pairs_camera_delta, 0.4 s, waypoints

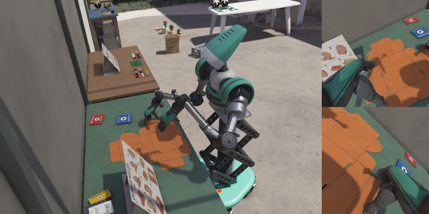R -72 113 1915, 17 82 54, -93 31 -18, 72, tips 15 -12 123, 15 105 124, 6 44 75, -10 40 67, -21 39 60. L 52 105 1515, 19 61 76, 93 -36 5, 96, tips 15 12 123, 21 -106 124, 4 -106 125, -12 -107 122, -28 -104 102. Base. Camera 1122, -8 -85 -53

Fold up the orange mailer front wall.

R: position x=+2 y=+12 z=+8 rotation rx=-0.1 ry=+0.0 rz=+0.1 grip=+1 thumb thumb_x=+0 thumb_y=+0 thumb_z=+0 index index_x=+0 index_y=+0 index_z=+0 middle middle_x=+0 middle_y=+0 middle_z=+0 ring ring_x=+0 ring_y=+0 ring_z=+0 little little_x=+1 little_y=+0 little_z=+0 | L: position x=+0 y=+80 z=-38 rotation rx=+2.1 ry=+2.7 rz=-1.1 | base forward=+0 left=+0 turn_left=+0.0
